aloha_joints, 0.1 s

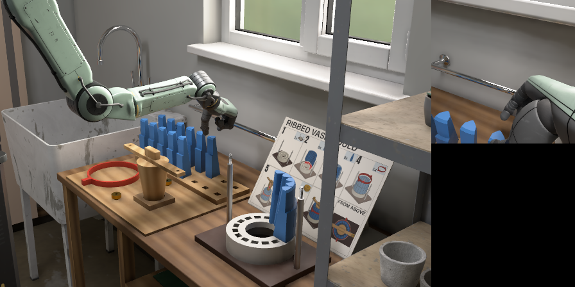R joints 20 19 76 27 -56 -3, 719 -99 200, 17 39 -90, 96 -28 5, 22, tips 19 27 148, 20 85 150, 8 53 89, -14 49 80. Torso joints 831. Camera -701 -1155 814, 75 56 -35, 59 -80 0
[0.345, 0.326, 1.325, 0.477, -0.977, -0.057, 0.19, 0.019, 0.027, 0.148, 0.020, 0.085, 0.150, 0.008, 0.053, 0.089, -0.014, 0.049, 0.080, 0.831]

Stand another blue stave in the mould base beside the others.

[0.345, 0.333, 1.257, 0.497, -0.925, -0.090, 0.16, 0.019, 0.031, 0.148, 0.020, 0.082, 0.150, 0.008, 0.053, 0.090, -0.014, 0.049, 0.080, 0.831]
